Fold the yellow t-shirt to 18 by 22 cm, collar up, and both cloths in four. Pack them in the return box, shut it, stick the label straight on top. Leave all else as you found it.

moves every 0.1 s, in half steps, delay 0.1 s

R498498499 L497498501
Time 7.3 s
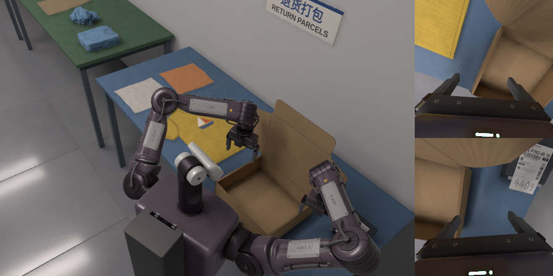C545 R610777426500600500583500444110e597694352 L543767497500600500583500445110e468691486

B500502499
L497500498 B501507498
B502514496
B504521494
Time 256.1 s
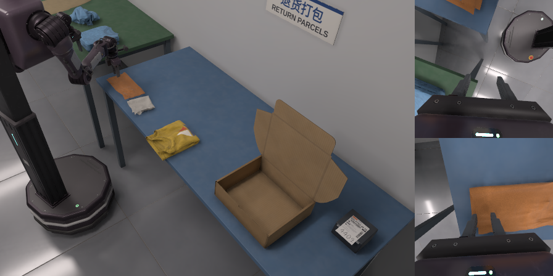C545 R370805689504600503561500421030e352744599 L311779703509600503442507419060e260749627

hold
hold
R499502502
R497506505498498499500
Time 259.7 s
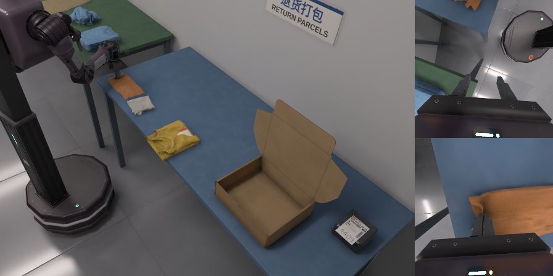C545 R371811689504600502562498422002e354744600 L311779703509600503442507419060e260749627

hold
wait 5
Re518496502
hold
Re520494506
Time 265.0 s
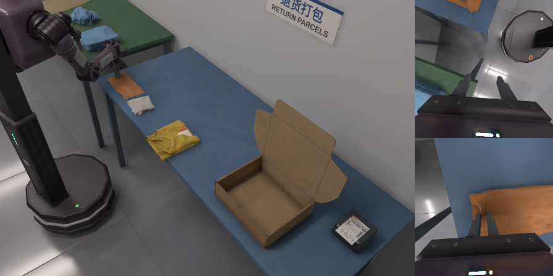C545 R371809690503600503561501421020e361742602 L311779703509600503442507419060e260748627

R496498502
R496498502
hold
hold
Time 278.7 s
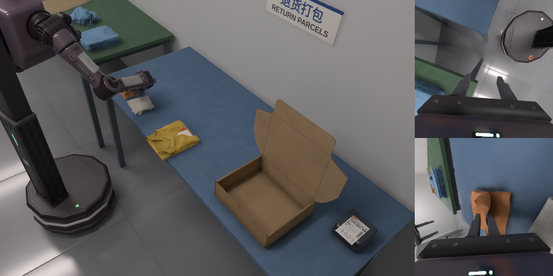C545 R396805658454561564541579454021e396729555 L311779703508600503442507419060e260748627

hold
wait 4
R503494492
R511488481
R516480477498500499500
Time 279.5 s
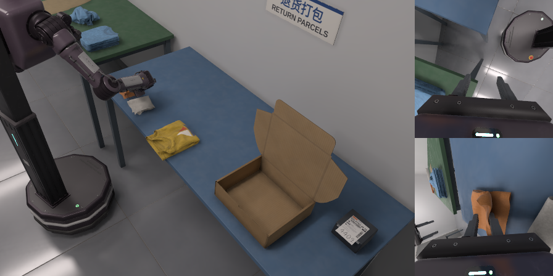C545 R397805657454561564541579454024e396728554 L311779703508600503442507419060e260748627

R516472477496500495500
R510470485490502491500
R504470493484502484500
R502470501479502481500
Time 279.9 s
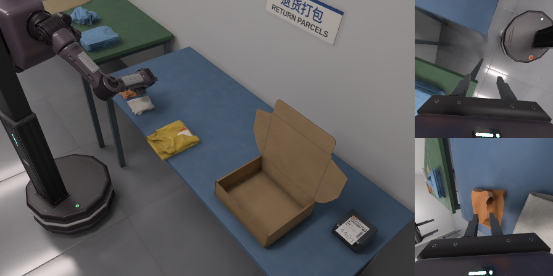C545 R400800652456566562544575451024e398725549 L311779702508600503442507419060e260748627

R499472504477502480500
R498476506478502478500
R498484503480502479500
R499492504479502481500
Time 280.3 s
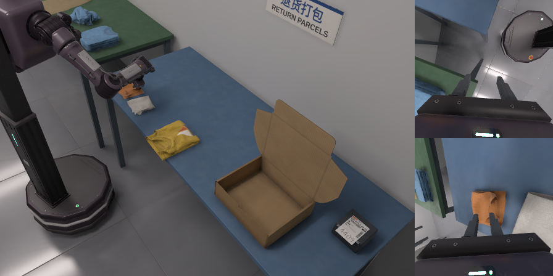C545 R401794653469581550553559439024e401722549 L311779703508600503442507419060e260748627

R497498505477502480500
R496500507478502478500
R494502506480502479500
R493504507480504479500
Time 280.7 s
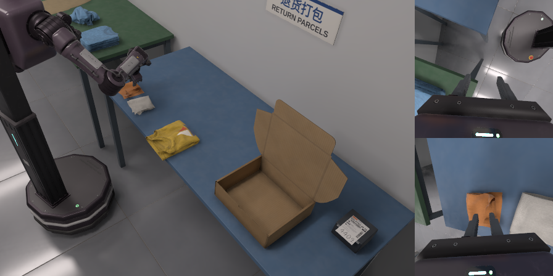C545 R401793654483592536560539430024e402722556 L311779703508600503442507419060e260748627

R492504509478504478500
R492502509479502481500
R493502510482502483500e505500557
R494502506487502487500e509492547
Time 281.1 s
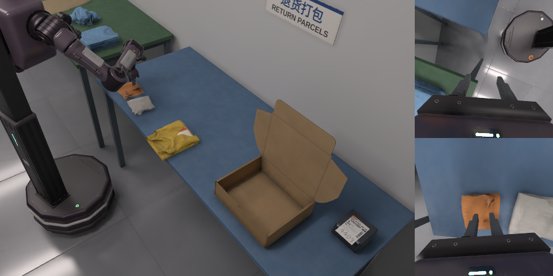C545 R400794656498598522562518424024e402725567 L311779703508600503442507419060e260748627

R495502504490502491500e507492536
hold
R497498501498500499500
R497498498
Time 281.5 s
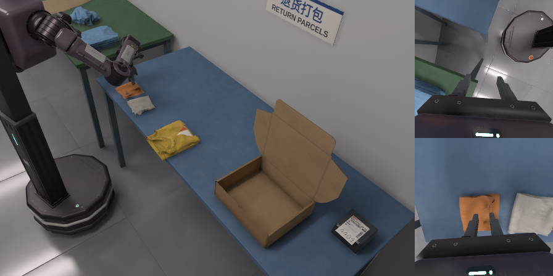C545 R399795658506599514562507422024e404723574 L311779703508600503442507419060e260748627

hold
R498500499500500500540
R499500494498500499540
R500500490495498497540e507492512
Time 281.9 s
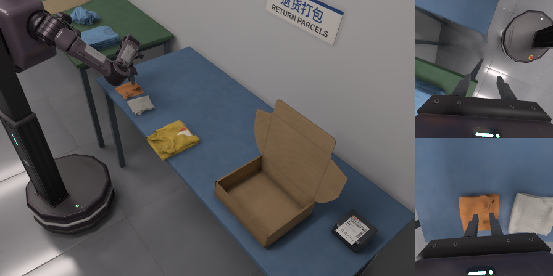C545 R399795658506599514562507422024e404723575 L311779703508600503442507419060e260748627

R498502484489496495540e513484521
R499506480485496494540e511482529
R498512477483494493540e513476538
R501516477478494493540e518466548
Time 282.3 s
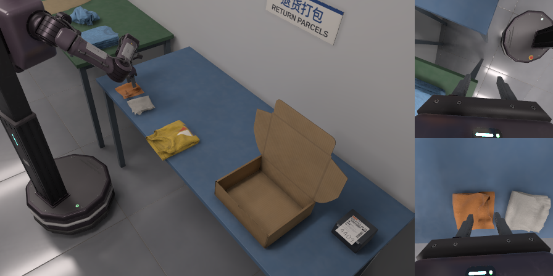C545 R399797654510599505564497424055e406721578 L311779703508600503442507419060e260748627

R502520479477494492538e516462559
R502522482478494493500e509466562
R503524488485496494500e503476546
R503526492e502484526
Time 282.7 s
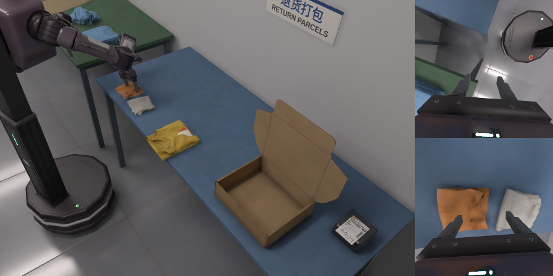C545 R400802650515598489567482428100e409713589 L311779703508600503442507419060e260749627

R499524494e501490513
R498518496e499496509
R498510499e498498506
hold
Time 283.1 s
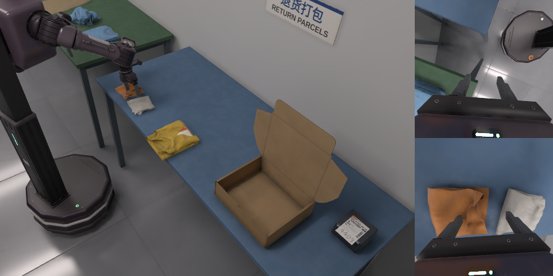C545 R401807649516598488567480429100e409711592 L311779702508600503442507419060e260749627

hold
R499500497
R502500494
R504498491
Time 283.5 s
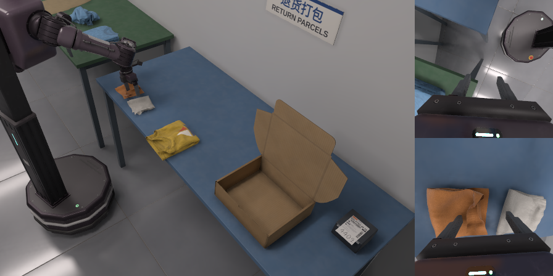C545 R401807649516598488567480429100e409711592 L311779703508600503442507419060e260748627

R508498488
R509498487
R507496486
R507492486
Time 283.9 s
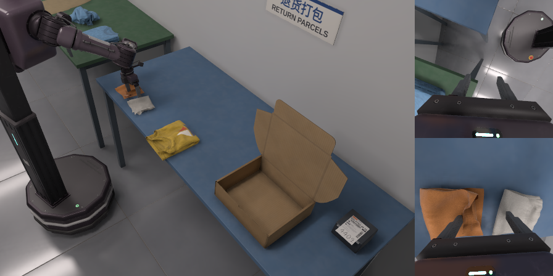C545 R403807646516598488567480429100e410710590 L311779703508600503442507419060e260748627

R510490485
R510488485
R510490485
R510494485
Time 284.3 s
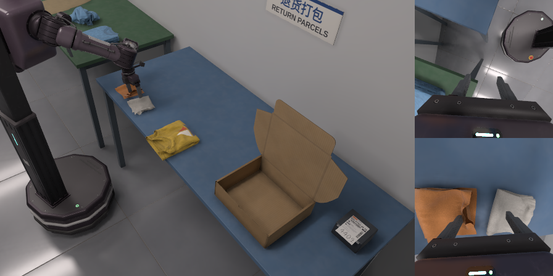C545 R405805643516598488567480429100e412709587 L311779703508600503442507419060e260748627

R508498484
R508502484
R507506486
R506508487
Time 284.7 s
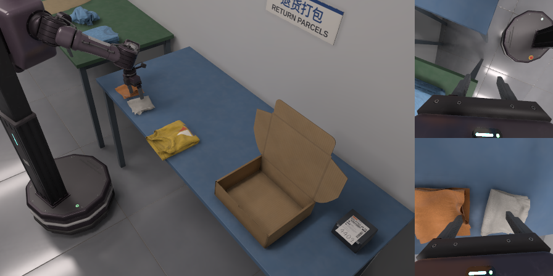C545 R408805640516598488568480429100e413708583 L311779703508600503442507419060e260748627

R506508492
R503508495
R499506497
hold
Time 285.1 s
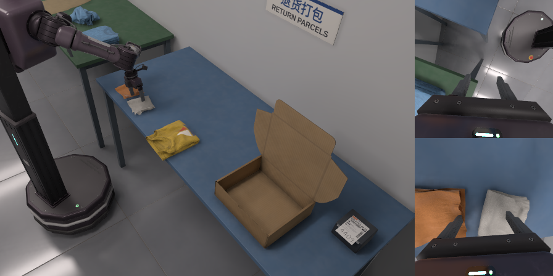C545 R409808639516598488567480429100e413708582 L311779703508600503442507419060e260748627

hold
R499488497500498500500
R499476497
R502464501503500499500
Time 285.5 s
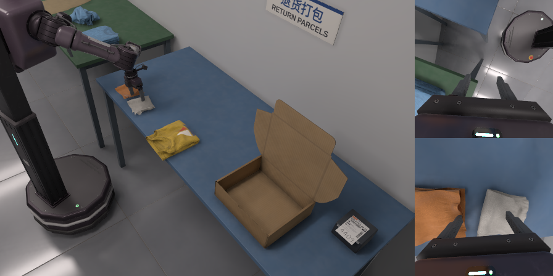C545 R409806638516598488568481429100e413708581 L311779703508600503442507419060e260748627

R507458504507504500500
R513456516515506503500
R519458525521508505500
R524466533521508505500
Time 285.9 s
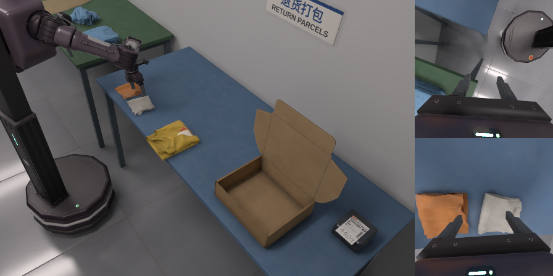C545 R412797641514599496566488426100e416704577 L311779703508600503442507419060e260748627

R524476536517506504500
R520486531512506503500
R513492523509504501500
R504496512
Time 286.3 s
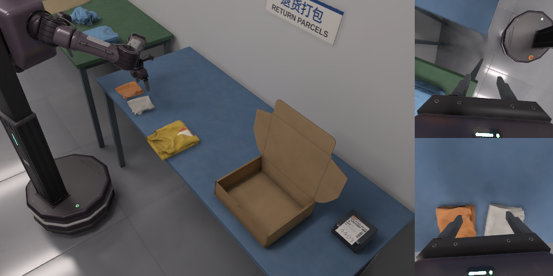C545 R417793648511599507562499422100e417702573 L311779703508600503442507419060e260748627

R499498504503500499500
R498498499e503494502
hold
hold
